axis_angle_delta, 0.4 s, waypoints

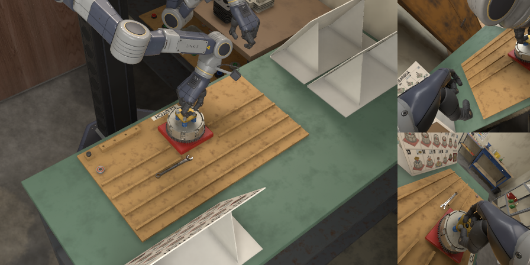R 458 -16 113, 1 -3 -100, 14 -99 3, 5, tips 14 32 106, 18 59 109, 7 45 64, -10 43 57, -22 42 52. L 363 260 202, 0 0 -100, -100 0 0, 24, tips 16 -20 106, 16 -74 108, 6 -44 74, -10 -40 66, -22 -39 59. Base. Camera 1306 -699 1303, -49 42 -76, 61 79 3

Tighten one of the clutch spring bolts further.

right position: -1.9 -2.0 0.4; rotation: 0.00 0.00 1.00 44.3; gripper: 0.7; thumb: 0.3 0.0 0.0; index: -0.1 0.4 -0.1; middle: -0.1 -0.1 0.9; ring: 0.0 -0.4 0.6; little: 0.0 -0.1 0.5
left position: -0.1 -0.1 0.0; rotation: 0.89 -0.44 0.14 0.1; gripper: 2.4; thumb: 0.0 0.0 0.0; index: 0.0 0.0 0.0; middle: 0.0 0.0 0.0; ring: 0.0 0.0 0.0; little: 0.0 0.0 0.0
base: 0.0 0.0 0.0
